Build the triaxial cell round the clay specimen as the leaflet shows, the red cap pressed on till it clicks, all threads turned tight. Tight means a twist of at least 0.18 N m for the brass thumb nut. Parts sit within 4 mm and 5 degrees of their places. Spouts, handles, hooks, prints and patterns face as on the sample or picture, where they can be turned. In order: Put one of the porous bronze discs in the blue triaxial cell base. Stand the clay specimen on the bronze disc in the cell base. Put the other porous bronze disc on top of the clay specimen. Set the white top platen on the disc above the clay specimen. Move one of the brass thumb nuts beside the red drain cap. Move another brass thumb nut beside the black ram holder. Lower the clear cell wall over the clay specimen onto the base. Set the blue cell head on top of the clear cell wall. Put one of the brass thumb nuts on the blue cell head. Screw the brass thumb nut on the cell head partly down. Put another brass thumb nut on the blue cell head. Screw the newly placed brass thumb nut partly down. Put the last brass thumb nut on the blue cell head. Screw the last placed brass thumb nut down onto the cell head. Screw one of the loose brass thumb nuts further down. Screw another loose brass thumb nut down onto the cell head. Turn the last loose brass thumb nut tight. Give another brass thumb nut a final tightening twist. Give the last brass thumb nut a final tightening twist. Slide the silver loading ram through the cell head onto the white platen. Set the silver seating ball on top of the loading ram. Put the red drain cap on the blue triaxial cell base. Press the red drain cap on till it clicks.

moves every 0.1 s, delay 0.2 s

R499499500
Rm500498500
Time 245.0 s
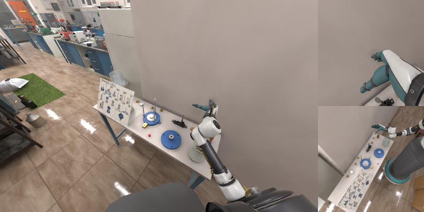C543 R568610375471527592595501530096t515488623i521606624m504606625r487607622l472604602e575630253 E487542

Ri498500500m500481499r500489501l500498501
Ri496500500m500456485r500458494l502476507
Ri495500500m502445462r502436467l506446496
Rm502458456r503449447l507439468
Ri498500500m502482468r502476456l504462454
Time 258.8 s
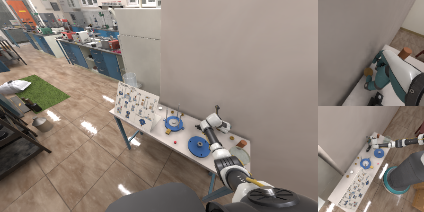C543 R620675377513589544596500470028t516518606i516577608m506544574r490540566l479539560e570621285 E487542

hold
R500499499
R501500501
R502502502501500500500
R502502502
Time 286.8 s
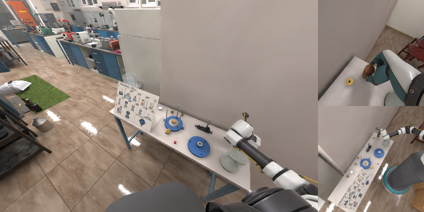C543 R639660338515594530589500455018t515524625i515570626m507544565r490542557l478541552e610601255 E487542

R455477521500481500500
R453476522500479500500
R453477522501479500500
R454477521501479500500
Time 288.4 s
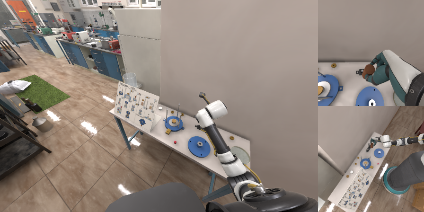C543 R575629369480594529583500556018t515524625i515570626m507544565r490542557l478541552e580624270 E487542

R456478521501479500500
R455477521501479500500
R455477521500479500500
R453476521500479500500
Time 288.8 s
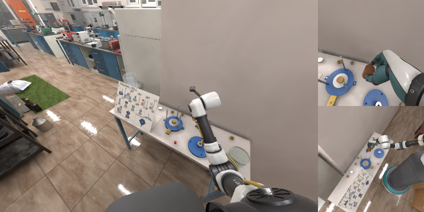C543 R558622377473594522564500577018t515524625i515570626m507544565r490542557l478541552e566625281 E487542

R453478521500479500500
R454490521501480500500
R458506519501482501500
R471529512501488501500
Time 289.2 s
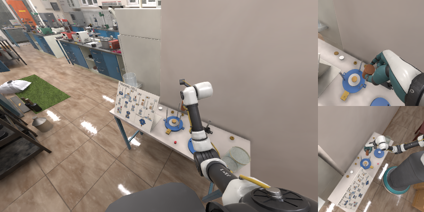C543 R541614385469594514541500591018t515524625i515570626m507544565r490542557l478541552e551621293 E487542

R486546505
R497557499500499500500
R500557498
R500550498
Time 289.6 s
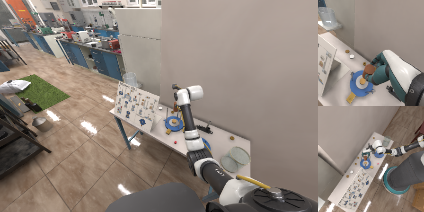C543 R531626389466594509527500596018t515524625i515570626m507544565r490542557l478541552e544621293 E487542

R499544498
R499534499
R500525499
R500513499
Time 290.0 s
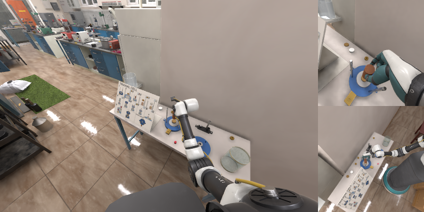C543 R531646389466594509527500596018t515524625i515570626m507544565r490542557l478541552e544627285 E487542

hold
hold
hold
hold
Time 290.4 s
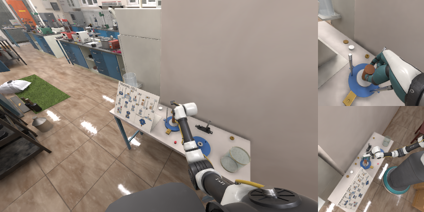C543 R531651389466594510528500596018t515524625i515570626m507544565r490542557l478541552e544628283 E487542

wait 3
R500498498
R500499497501500500500
R500500497
R499501497
R499502498
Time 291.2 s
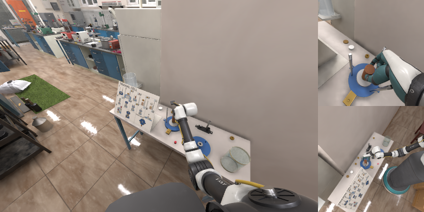C543 R531652389466594510528500596018t515524625i515570626m507544565r490542557l478541552e544628283 E487542

R499503499
hold
R499499499
hold
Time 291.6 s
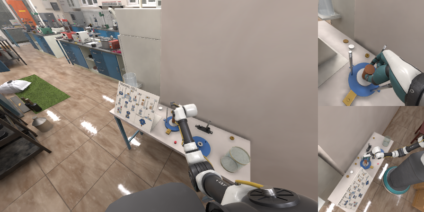C543 R531653389466594510528499596018t515524625i515570626m507544565r490542557l478541552e544628282 E487542

hold
R499499499t501504499i501496499
Rt499500500i500499500
Rt500498500i500502500
Rt500496500i500504500
Rt500493500i500506500m500500502r500500502l500500502
Rt500495500m500499506r500500503l501498503
Ri500502500m500499507r500500504l500499503
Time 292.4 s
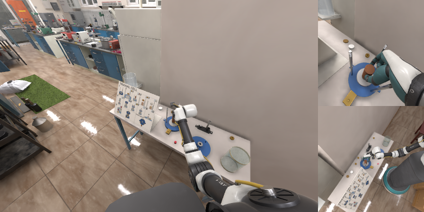C543 R531654389466594510528499596021t515522625i515572626m507544565r490542557l478541552e544628282 E487542

Rm500500506r500498506l501498503
Rt500501500i500499500m500500504r500498504l501498503
Rr500498503l501499503
Rr500500502
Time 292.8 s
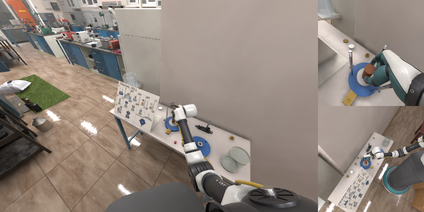C543 R531654389466594510528499596028t515517625i515577626m507543572r490542562l478540556e544628282 E487542

hold
Rl500500501
R500495499
R500482499
R500466499
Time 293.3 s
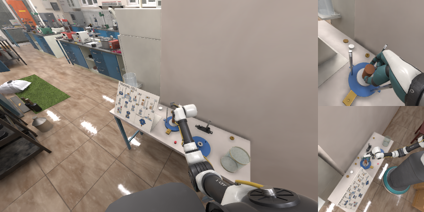C543 R531654389466594510528499596026t515518625i515576626m507543574r490540566l479539559e544628282 E487542

R503451498501499499500
R507444496501498498500
R514441494501495496500
R520443492501493495500
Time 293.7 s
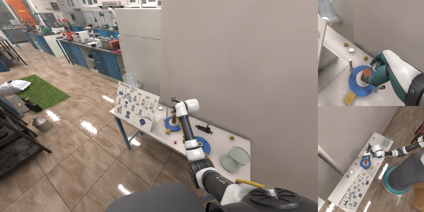C543 R532641388467594511527499596026t515518625i515576626m507543574r490540566l479539559e545627284 E487542

R526445491501492493500
R529447490501491493500
R529448489502490492500
R529447489502490492500
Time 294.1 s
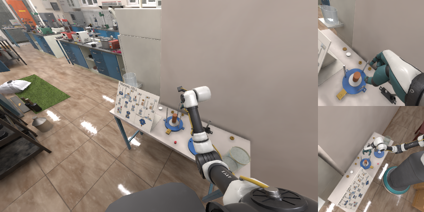C543 R540620386473596510518495598026t515518625i515576626m507543574r490540566l479539559e553622291 E487542

R528448489502490492500
R529447489502491493500
R528450489502491493500
R526452490501491493500
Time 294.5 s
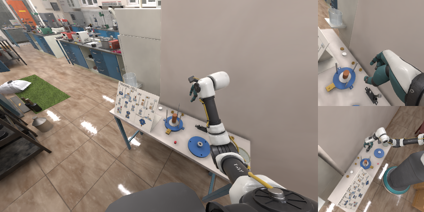C543 R552601382482598509505491600026t515518625i515576626m507543574r490540566l479539559e567614297 E487542

R522459491501492494500
R517466493501494496500
R510479495
hold
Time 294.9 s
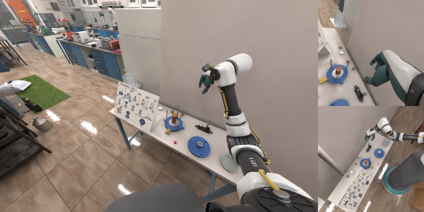C543 R562584379489599509493490599026t515518625i515576626m507543574r490540566l479539559e582601300 E487542

R499497499
R499498500500500499500
hold
hold
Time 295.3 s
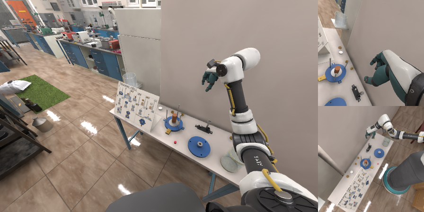C543 R564581378490599510491490599026t515518625i515576626m507543574r490540566l479539559e585597301 E487542

hold
B501500503
B504499511
R498499499 B508498523
B513497535
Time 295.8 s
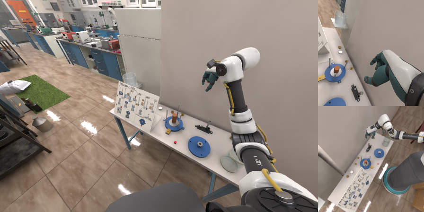C543 R564581378491599510491490599026t515518625i515576626m507543574r490540566l479539559e585597301 E487542

R498500502 B518496547
B522495557
B524494565
B527494573
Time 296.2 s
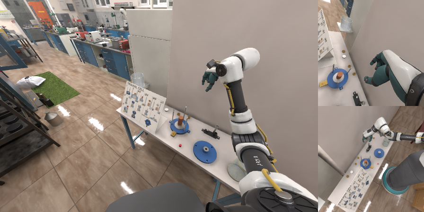C543 R564580378491599510491489599026t515518625i515576626m507543574r490540566l479539559e585597302 E487542

B529494578
B530494582
B530494583
B530494583
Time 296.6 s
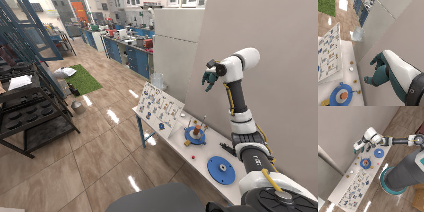C543 R564581378491599510491490599026t515518625i515576626m507543574r490540566l479539559e584597301 E487542

B530494580
B528494575
B525494567
B522495559
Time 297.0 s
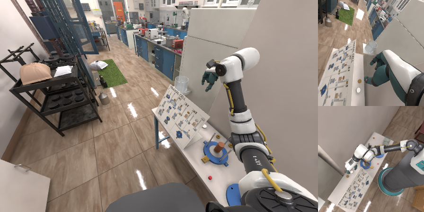C543 R564581378491599509491490599026t515518625i515576626m507543574r490540566l479539559e584597301 E487542

B518496550
B514497539
B509497527
B505498514
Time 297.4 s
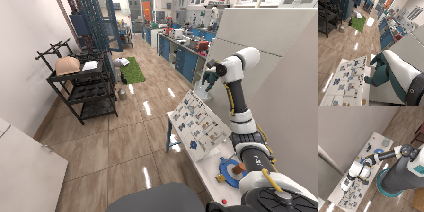C543 R564581378491599509491490599026t515518625i515576626m507543574r490540566l479539559e585597300 E487542

hold
hold
hold
hold
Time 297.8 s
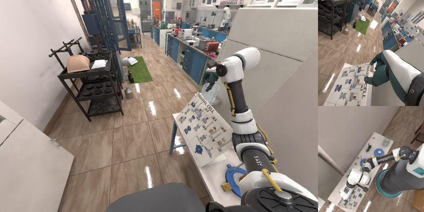C543 R564581377491599509491490599026t515518625i515576626m507543574r490540566l479539559e586597300 E487542

hold
E497500
R499498499 E481503
E452506
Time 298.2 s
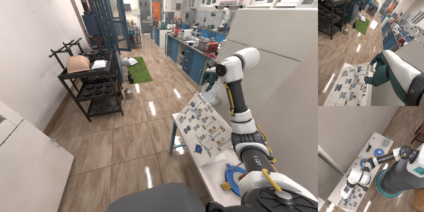C543 R564581378491599509491490599026t515518625i515576626m507543574r490540566l479539559e585597301 E487542

E417511
E386515
E366518
E359519
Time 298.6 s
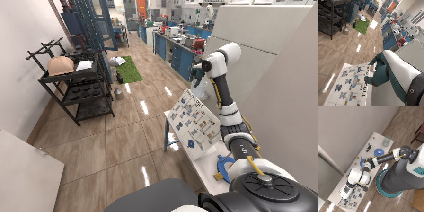C544 R542580386490599508476490597026t515518625i515576626m507543574r490540566l479539559e574597313 E478543

E367518
E390515
E426510
hold
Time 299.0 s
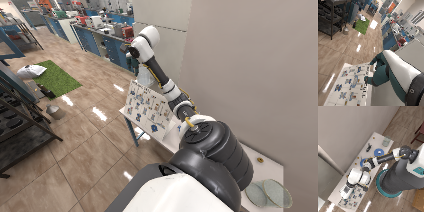C548 R452579385487599501429490569026t515518625i515576626m507543574r490540566l479539559e518595340 E446548

hold
hold
hold
hold
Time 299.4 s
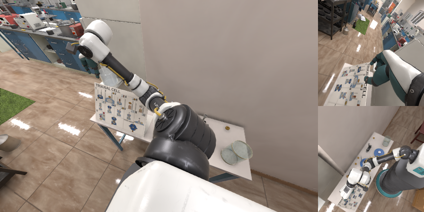C550 R415578369487599498414490549026t515518625i515576626m507543574r490540566l479539559e490595341 E432550

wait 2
Rt500499500i500502500
Rt500492501i500510501
Rt500481501i500520501
Rt500474499i500524499
Rt501478497i501519497
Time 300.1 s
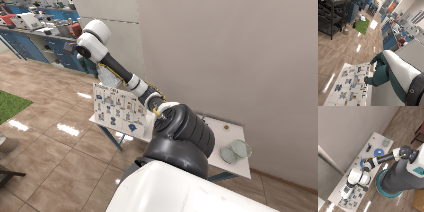C550 R414578368487599498413490549034t515514625i515582627m507543574r490540566l479539559e490595341 E431550

hold
hold
Rt500498499
Rt500501500i500499500
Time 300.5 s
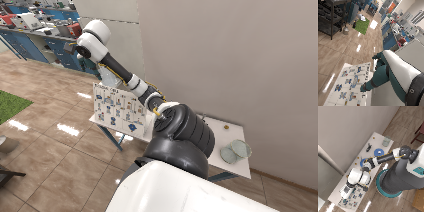C550 R414578368487599498413490549070t515489623i515605624m507543574r490540566l479539559e490595341 E431550

R501505506501499500500t499515501i499489502
R503515517503496499500t499517498i499484500
R505526529505494498500t500515495i500485496
R506533537506493498500t500512488i500488489
R506538541507492498500t501511485i501488483
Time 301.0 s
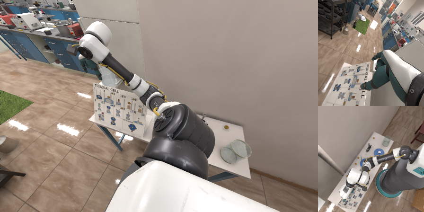C550 R415581371488599499412490547054t515500624i515595625m507543574r490540566l479539559e493595343 E431550

R506539542507491498500t500505491
R506538542507491498500t501505493i501497493
R506538541507492498500t500502499i500501501
R506539541507492498500t500506498i500497500m500500499r500500499l500501499
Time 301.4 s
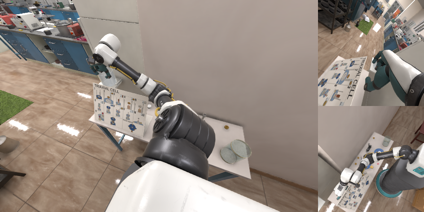C550 R417595386491599506407489536031t516514609i516577609m507543574r490540566l479539559e503594345 E431550

R506540541507492498500t499501500i500498499m499500500r500499500l501500500
R506541541507491498500t500503500i501495498m500500499r500500498l501500499
R506542539508491498500t500498500i500501500m500500501r500500501l500500501
R511544531508491498500
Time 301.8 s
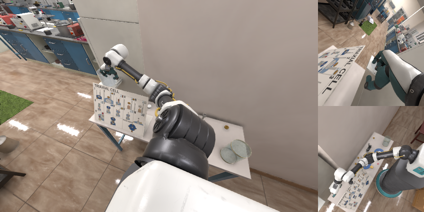C550 R419610403492599513404489525026t516519607i516576608m506543573r490540565l478539559e503594344 E431550

R519546521508491497500t500498499l500500501
R530545508508491497500
R538541497508491497500
R544539488508491498500
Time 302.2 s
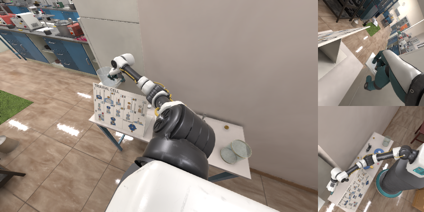C550 R423628416493598521401491512028t516517607i516576608m506543574r490540566l478539560e500595343 E431550

R545538485507491498500
R544538484507491498500
R544539484506492497500
R543539484506492497500
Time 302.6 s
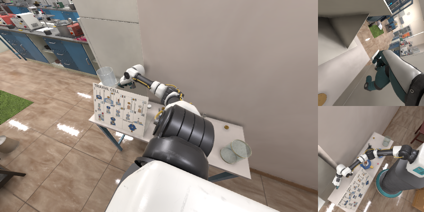C550 R438644415493595531400493499028t516517607i516576608m506543574r490540566l479539560e519596343 E431550

R542538485506492497500
R537536486506493498500
R530534488504494498500
R520530491503496499500
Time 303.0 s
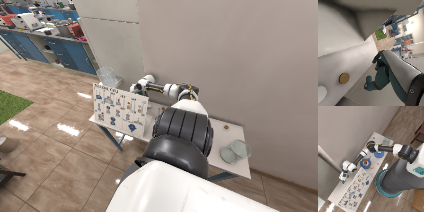C550 R454660410493592538401497488028t516517607i516576608m506543574r490540566l479539560e536591343 E431550

R511526495
R504517497
R501508498
hold
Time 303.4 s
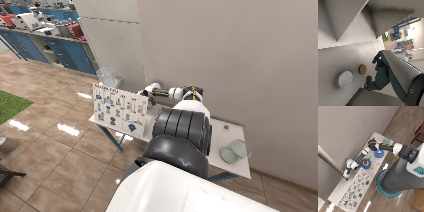C550 R463672407492590542402499482028t516517607i516576608m506543574r490540566l479539560e540593340 E431550

hold
R499499498
R499504499500500499500
R498510498
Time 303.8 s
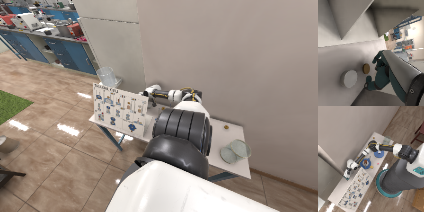C550 R464674407492591542402499482028t516517607i516576608m506543574r490540566l479539560e539595339 E431550

R498511499
R498509498500499499500
R499504499
hold
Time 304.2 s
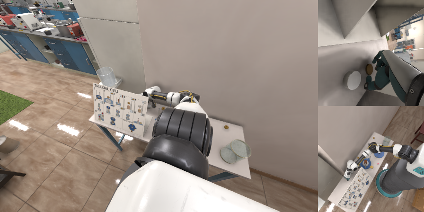C550 R463678407492591541402500482028t516517607i516576608m506543574r490540566l479539560e537599337 E431550

hold
Ri500501500
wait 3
Rt501505500i501496501
hold
R500500499i501495501
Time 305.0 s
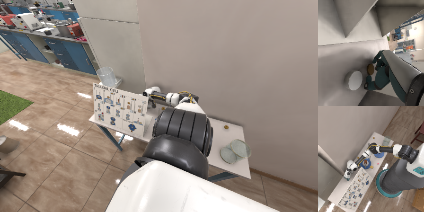C550 R463679407493591541402501481028t516517607i516577607m506543574r490540566l479539560e535600337 E431550

R500500499t500503500i500495500
Ri500495500
R500499499i500495500
Rt500497500i500499500
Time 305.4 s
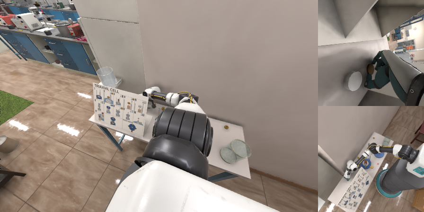C550 R463679407492591541402500481021t517522607i517572608m506543574r490540566l479539560e535600337 E431550

Rt500500499i500498499m500500499r500500499l500500499
Rt501505498i501495498m500500497r500500497l501500497
Rt500507498i501493497
Rm500500497r500500497l501501497
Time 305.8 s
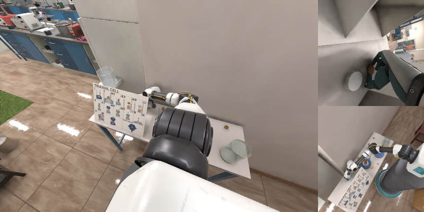C550 R463679407493591541402501481021t516521607i517570607m506543574r490540566l478539560e535600337 E431550

R500499499t500505499i501494499m500500497r500500497l501501497
Rt500502500i500496500m500500497
Rt501503499m500500497r500500497l500500498
Ri501494499m500500497r500500497l500500498
